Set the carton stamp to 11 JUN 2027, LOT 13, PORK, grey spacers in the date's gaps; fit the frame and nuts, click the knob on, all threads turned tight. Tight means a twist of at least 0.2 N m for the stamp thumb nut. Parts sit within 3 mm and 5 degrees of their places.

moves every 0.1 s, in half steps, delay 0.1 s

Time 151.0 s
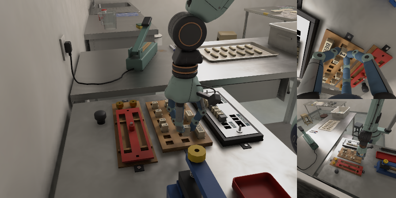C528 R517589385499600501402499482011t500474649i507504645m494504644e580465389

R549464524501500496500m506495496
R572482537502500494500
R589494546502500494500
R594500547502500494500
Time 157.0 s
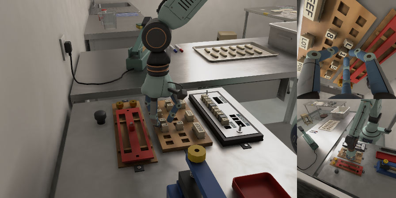C528 R501598404500600500402500482025t500468647i513508647m487507646e565477397

hold
hold
hold
Rt500503502i494496498m506497498
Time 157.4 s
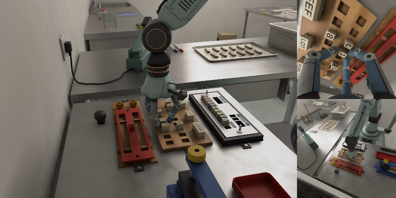C528 R501598404500600500402500482025t500468647i513508647m487507646e565477397

hold
Rt500504501i494496497
Rt500506500i494497497m505497498
Rt500507499i494497497m505497497
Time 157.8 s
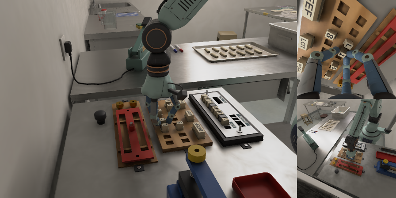C528 R501598404500600500402500482015t500471649i507504644m492505645e565477397

Rt500507499i494497497m506497497
Rt500508499m506496497
hold
Ri495496497
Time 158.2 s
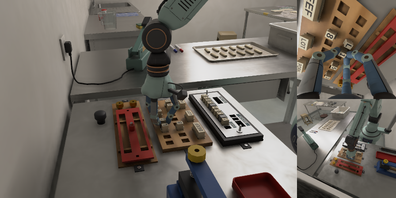C528 R501598404500600500402500482012t500474649i506504644m493505645e565477397

hold
hold
R500486500
R500468500
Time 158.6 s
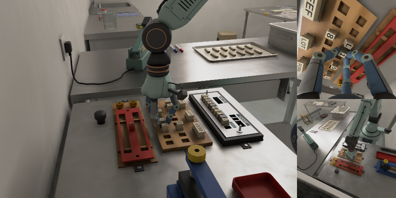C528 R501598404500600500402500482012t500474650i506504644m493505645e565477397

R503450499
R511444498
R531450494
R553464490499500497500
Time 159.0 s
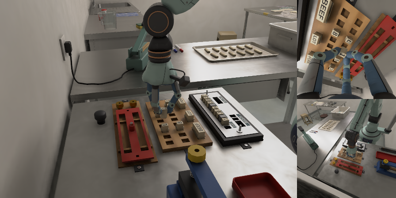C528 R503587404499600500402499482011t500474650i506504644m493505645e571472396

R579482486501500496500
R601494484502500494500
R612498482502500494500
R612500482502500494500
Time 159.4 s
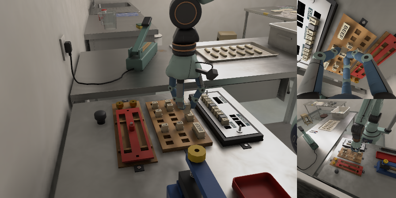C528 R521584400502600501402502482011t500474650i506504644m493505645e582463395

R607502481
R596504483499500494500
R573512489499500494500
R545520494501500496500
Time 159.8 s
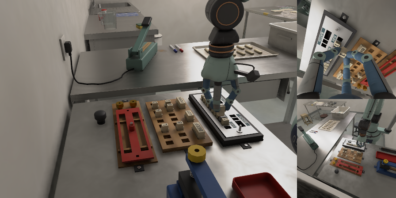C528 R545585396505600501402505482011t500474650i506504644m493505645e598456393

R519520496
R504516498
R500510500
R500506500
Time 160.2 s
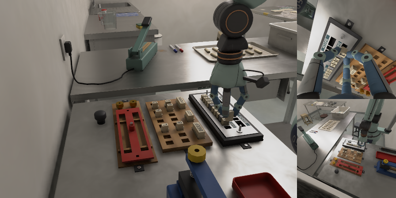C528 R548589396506600502402506482011t500474650i506504644m493505645e596456393

hold
hold
hold
R500508500508502498500
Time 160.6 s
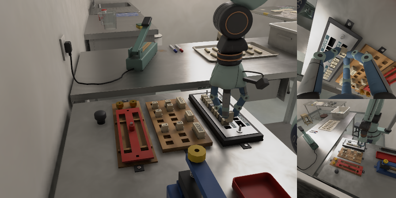C528 R548589396506600502402506482011t500474650i506504644m493505645e596457393

R499516497516504498500
R499520497512502501500
R500520500
R502518501
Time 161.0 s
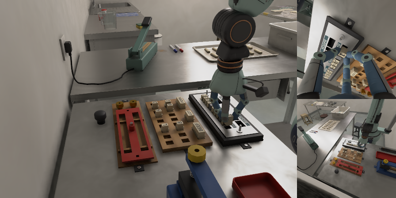C528 R548592395506599509402508484011t500474650i506504644m493505645e593458391

R500514500
R498512499
R500514500
R502514501
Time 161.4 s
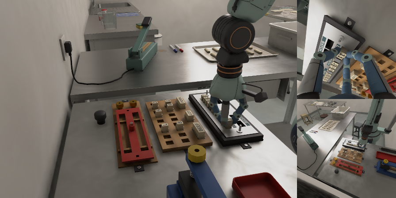C528 R548596396506599509402508484011t500474650i506504644m493505645e589460391

R500512500
R500508500
hold
hold
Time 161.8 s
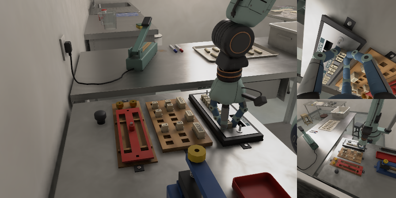C528 R548598396506599509402508484011t500474650i506504644m493505645e588460391

Rt500496499i503502500m495502501
hold
hold
Rt500495499i503501500m496502501
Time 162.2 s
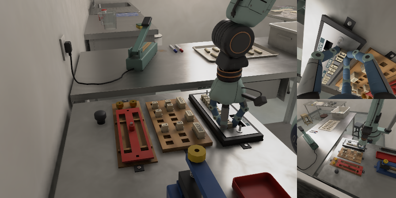C528 R548598396506599509402508484017t500471649i508505644m490506645e588460391

Rt500493500i504501500m494503502
Rt500492500i504502501m493503503
Ri504503502m493504503
Rt500498500i503502502m497502502
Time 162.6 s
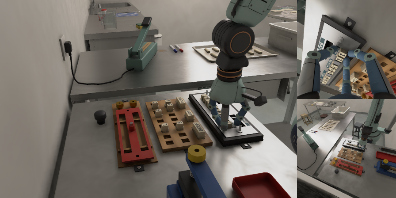C528 R548598396506599509402508484029t500463649i512507644m485509647e588460391

Rt500502499m502500499
Rm504498498
Rm507497497
Rt500502500m503499499
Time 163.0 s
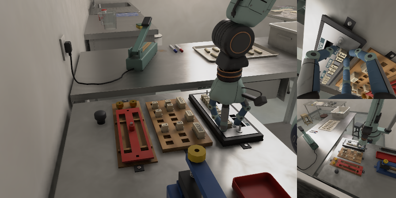C528 R548598396506599509402508484029t500464648i514508646m486508647e588460391

R500498500i500499501m500500501
R500486500t500501500
R497472501
R487468508t500501499m499500500
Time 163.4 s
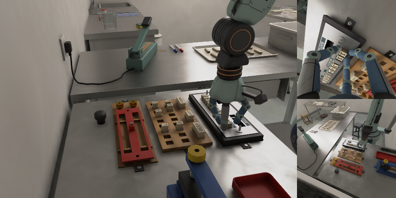C528 R548595396506599509402508484027t500466648i514508647m487508647e591459391

R473474518t500502499
R449486536497500501500
R427494550495500504500
R416500559495500504500
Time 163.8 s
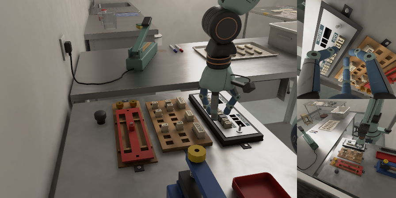C528 R540591401506600507402507484026t500467647i514508647m487508647e590459393

R412500561497500505500
R410500562497498505500
R408500563497498505500
R408502563497500505500
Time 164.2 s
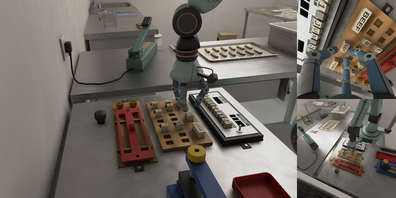C528 R520591415503600504402504483026t500467647i514508647m487508647e580465399

R412502561497500505500
R418504556497498505500
R429510551497498505500
R452520535
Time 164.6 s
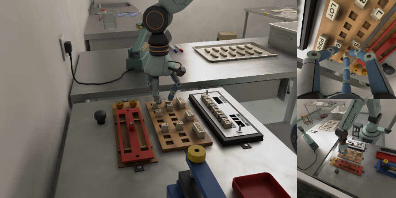C528 R500592429500600500402500482026t500468647i514508647m487508647e566477408

R474528516
R489526505
R497520501
R500512500
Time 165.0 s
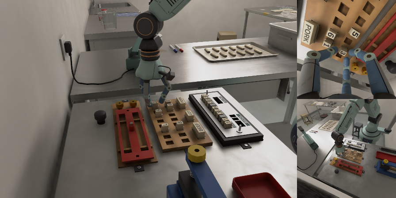C528 R496597432500600500402500482026t500468647i514508647m487508647e563482410

R503508499
hold
R500502500
hold
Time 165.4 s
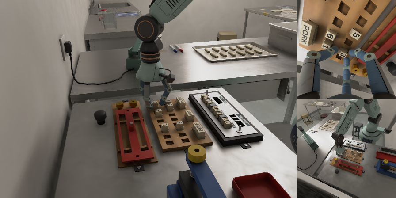C528 R497598432500600500402500482026t500468647i514508647m487508647e562482410

hold
Rt500505501i497498500m503498500
Rt500503501i494497497m506496497
Rt500503502i493496497m506496497
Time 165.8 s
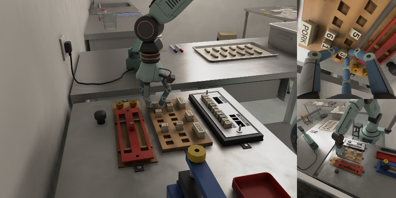C528 R497598432500600501402500482023t500470647i512507647m488507647e562482410

Rt500505501i493496497m507496497
Rt500506500i495497497m505497497
Rt500507499i494497497m505497497
Rt500509498m506497497
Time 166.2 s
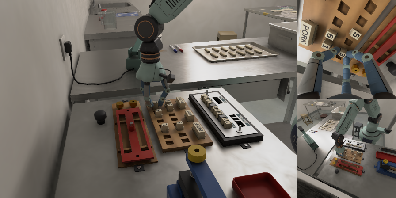C528 R497598432500600501402500482013t500473649i507504644m493504644e562482410

hold
Ri494496497
Rt500506498i494495496
Rm506495496
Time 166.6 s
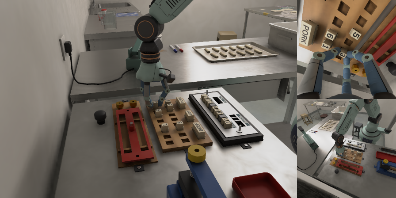C528 R497598432500600500402500482012t500474649i507505645m494504644e562482410

hold
R500498500m506496497
R500488500i495496497m506496496
R500474500
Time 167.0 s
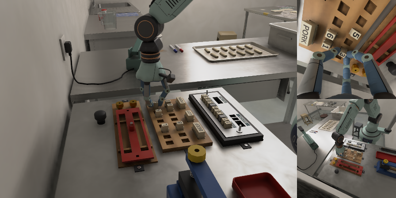C528 R497598432500600500402500482011t500474649i507504644m494504644e562482410

R501456498
R507444497
R521450495m505497497
R537462489
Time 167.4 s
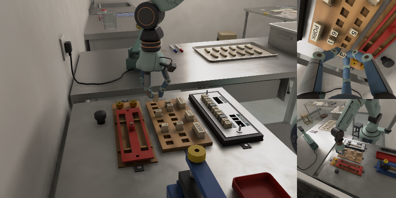C528 R498588431499600501402499482011t500474649i507504644m494504644e566478409

R561478478499500497500
R582490471501500496500
R595496468501500496500
R597498467501500496500
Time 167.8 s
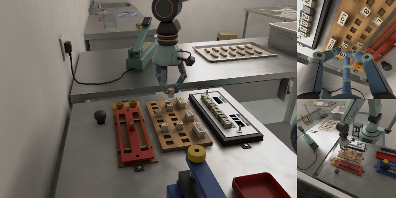C528 R512584426501600501402501482011t500474649i507504644m494504644e576469405

R600500467501500496500
R599500465501500496500
R599498465501500496500
R597500467499500494500
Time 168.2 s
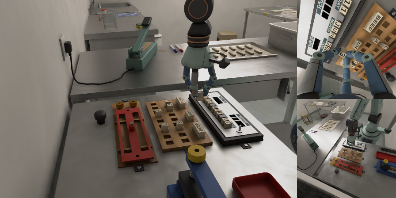C528 R537584418503600502402503482011t500474649i507504644m494504644e593458399

R593502469499500494500
R581504473501500496500
R558512482
R537518489499500497500
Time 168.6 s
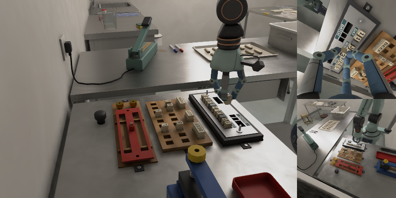C528 R553585412505600502402505482011t500474649i507504644m494504644e602454396

R515518496
R504516498
R498512499
R500508500
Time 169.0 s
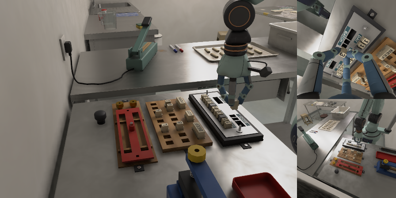C528 R556588411506600502402506482011t500474649i507504644m494504644e601455396

hold
hold
hold
R499508502498500499500
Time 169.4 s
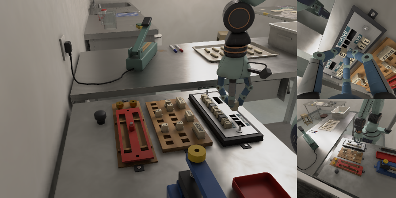C528 R556589411506600501402506482011t500474649i507504644m494504644e600455397

R499518502497500498500
R499522502497500498500
R499520502
R500516500
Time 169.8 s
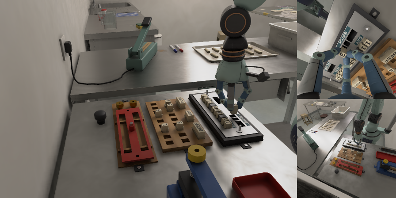C528 R556593411507600500402507482011t500474649i507504644m494504644e597456398

R500514500
R500512500
R500514500
R500514500
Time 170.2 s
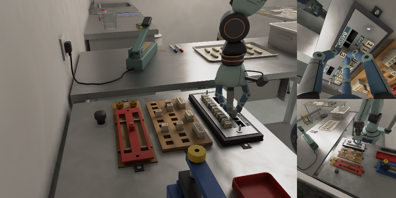C528 R556596411507600500402507482011t500474649i507504644m494504644e594458399

R500512500
R500508500
hold
hold
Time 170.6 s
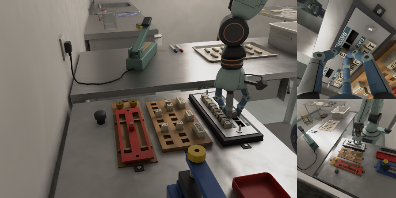C528 R556598411507600500402507482011t500474649i507504644m494504644e591459399

Rt500495499i505503502m495503502
Rt500496499
Rt500496499i505503502m495503502
Rt500494499i505503501m494503502
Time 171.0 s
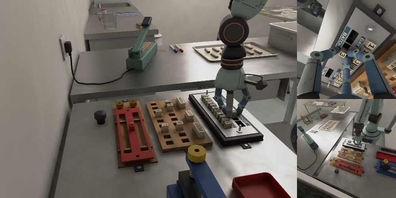C528 R556598411507600500402507482018t500470648i510506646m492505645e591459399

Ri503502501m494503502
Ri504502501
Ri503502501m494502502
Ri503502501m494502502
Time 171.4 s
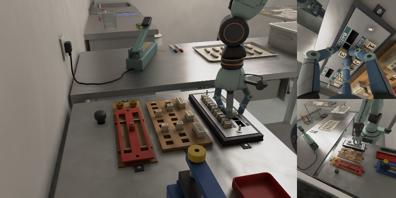C528 R556598411507600500402507482028t500465647i514508647m487508646e591459399

Rm494502502
Ri501500501
Ri498499501m496502502
Ri497498500m498502501
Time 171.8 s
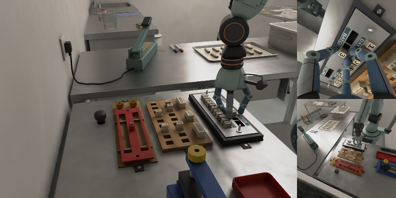C528 R556598411507600500402507482030t500465647i515509647m485508647e591459399

R500502500i496497499m500501501
hold
R500490500i501500499m503500499
R500474500i502501500m504500499
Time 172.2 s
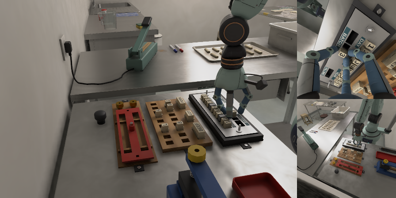C528 R556598411507600500402507482027t500465647i511506647m485508647e591459399

R489468505t500501500m502499499
R472472512t500502499
R444482525501500503500m499500500
R418492536t500502499
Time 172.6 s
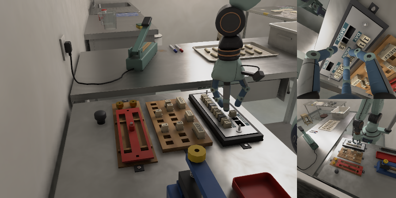C528 R552591413507600500402507482026t500466647i513507646m488507646e595457398

R403500543499500504500t500501500
R398502547501500506500
R395500547501500506500
R396500546500500507500
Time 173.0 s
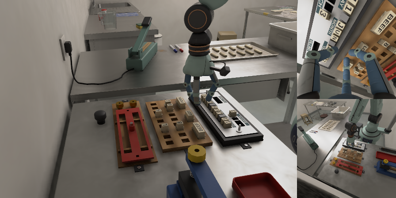C528 R531591423504600500402504482026t500468647i513507647m487508646e585463403

R403504543500502507500
R413508540501502506500
R436518529501500506500
R463528518
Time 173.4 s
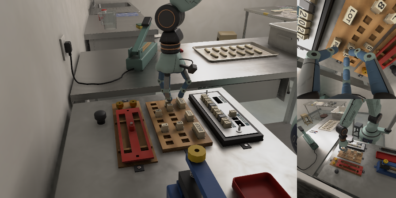C528 R511592432501600500402501482026t500468647i513507647m487508646e573471408

R486528507
R496522502
R500514500502500501500
R500508500
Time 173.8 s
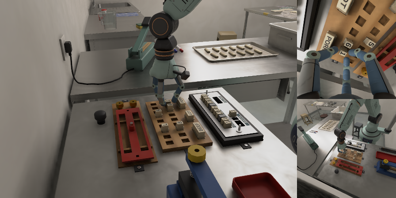C528 R508598434500600500402500482026t500468647i513507647m487508646e568476410

R501504498
hold
R500500500
hold
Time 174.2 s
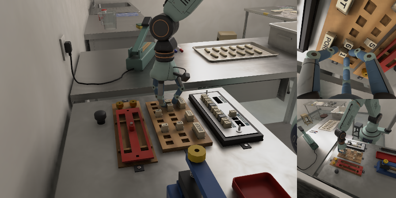C528 R508598434499600500402499482026t500468647i513507647m487508646e568477410

Rt500506500i497498500m503498500
Rt500503502i494497498m505497498
Rt500503502m505497498
Rt500504501i493497496m506496497
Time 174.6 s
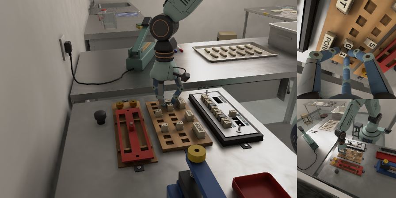C528 R508598434499600500402499482018t500471648i510505646m490506645e568477410

Rt500506500i494497497m505497498
Rt500507500i495497497m505497498
Rt500507499i495496497
Rt500509498i495496497m505497497
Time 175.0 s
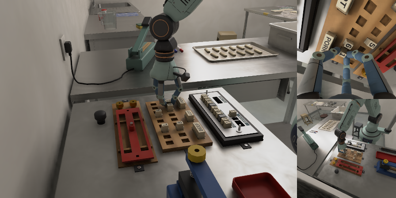C528 R508598434499600500402500482012t500474649i506504644m493505645e568477410

Rt500511497i495495497
Rt500512495i495495496
Rt500513495i495494496
hold
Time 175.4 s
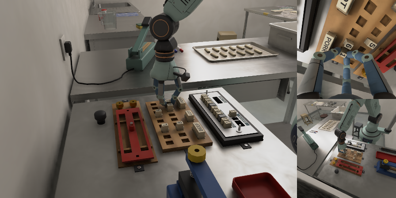C528 R508598434500600500402500482011t500475649i506505644m493505644e568477410

hold
R500486500
R500470500
R501452498
